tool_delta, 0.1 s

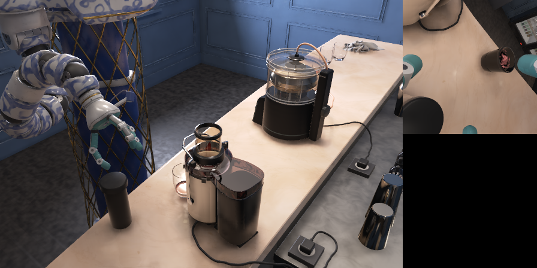R -209 533 747, 55 68 -49, -38 -33 -87, 104, tips 0 -60 146, 52 30 146, -52 30 146. Camera 802, -1 54 84, 100 2 0

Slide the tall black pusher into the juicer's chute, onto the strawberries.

R447496497501493499500t500500500i500500500m500500500
